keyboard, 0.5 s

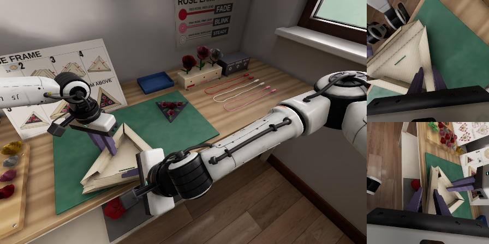R -153 448 194, -64 73 25, -23 -50 84, 37. L -262 479 329, 0 100 0, -97 0 25, 28. Base. Head -6 46. Camera 1273, 0 72 70, 100 0 0

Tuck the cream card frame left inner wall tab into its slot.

R> a6 f7 w20 L> x3
